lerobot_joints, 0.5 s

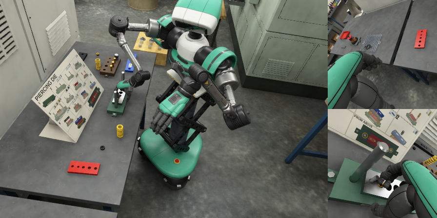R joints 107 25 -116 117 -109 101 -28, 413 -110 914, 3 -3 -100, 49 -87 4, 39, tips 15 19 124, 24 74 125, 6 73 125, -10 40 66, -22 39 59. L joints 70 59 -23 104 65 -105 25, 497 340 1190, 0 -1 -100, -100 0 0, 96, tips 15 12 123, 21 -106 124, 4 -106 125, -13 -107 122, -28 -104 102. Torso joints 271. Base. Camera 930 758 1849, -50 -50 -70, -78 62 11
{"right_j1.pos": 107.1, "right_j2.pos": 25.4, "right_j3.pos": -115.8, "right_j4.pos": 116.7, "right_j5.pos": -109.1, "right_j6.pos": 101.1, "right_j7.pos": -28.0, "right_grip.pos": 41, "right_thumb_x.pos": 14.8, "right_thumb_y.pos": 18.8, "right_thumb_z.pos": 124.2, "right_index_x.pos": 23.6, "right_index_y.pos": 73.5, "right_index_z.pos": 125.4, "right_middle_x.pos": 6.2, "right_middle_y.pos": 73.0, "right_middle_z.pos": 124.8, "right_ring_x.pos": -10.0, "right_ring_y.pos": 40.2, "right_ring_z.pos": 66.0, "right_little_x.pos": -21.6, "right_little_y.pos": 39.5, "right_little_z.pos": 59.1, "left_j1.pos": 70.3, "left_j2.pos": 58.6, "left_j3.pos": -22.6, "left_j4.pos": 104.4, "left_j5.pos": 65.0, "left_j6.pos": -104.5, "left_j7.pos": 25.1, "left_grip.pos": 100, "left_thumb_x.pos": 15.1, "left_thumb_y.pos": 12.0, "left_thumb_z.pos": 123.1, "left_index_x.pos": 21.1, "left_index_y.pos": -105.7, "left_index_z.pos": 124.2, "left_middle_x.pos": 4.0, "left_middle_y.pos": -106.2, "left_middle_z.pos": 125.3, "left_ring_x.pos": -12.5, "left_ring_y.pos": -106.9, "left_ring_z.pos": 121.5, "left_little_x.pos": -28.1, "left_little_y.pos": -104.4, "left_little_z.pos": 102.2, "t1.pos": 270.5, "forward.pos": 0.0, "left.pos": 0.0, "turn_left.pos": 0.0}

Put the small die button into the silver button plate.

{"right_j1.pos": 114.9, "right_j2.pos": 31.5, "right_j3.pos": -114.3, "right_j4.pos": 121.5, "right_j5.pos": -102.8, "right_j6.pos": 101.6, "right_j7.pos": -32.6, "right_grip.pos": 45, "right_thumb_x.pos": 14.6, "right_thumb_y.pos": 18.9, "right_thumb_z.pos": 124.2, "right_index_x.pos": 23.6, "right_index_y.pos": 74.8, "right_index_z.pos": 125.5, "right_middle_x.pos": 6.3, "right_middle_y.pos": 76.8, "right_middle_z.pos": 125.6, "right_ring_x.pos": -10.0, "right_ring_y.pos": 40.1, "right_ring_z.pos": 65.8, "right_little_x.pos": -21.3, "right_little_y.pos": 39.6, "right_little_z.pos": 58.3, "left_j1.pos": 70.5, "left_j2.pos": 58.7, "left_j3.pos": -22.4, "left_j4.pos": 104.6, "left_j5.pos": 65.2, "left_j6.pos": -104.8, "left_j7.pos": 25.1, "left_grip.pos": 100, "left_thumb_x.pos": 15.1, "left_thumb_y.pos": 12.0, "left_thumb_z.pos": 123.1, "left_index_x.pos": 21.1, "left_index_y.pos": -105.7, "left_index_z.pos": 124.2, "left_middle_x.pos": 4.0, "left_middle_y.pos": -106.2, "left_middle_z.pos": 125.3, "left_ring_x.pos": -12.5, "left_ring_y.pos": -106.9, "left_ring_z.pos": 121.5, "left_little_x.pos": -28.1, "left_little_y.pos": -104.4, "left_little_z.pos": 102.2, "t1.pos": 269.5, "forward.pos": 0.0, "left.pos": -0.1, "turn_left.pos": 0.0}
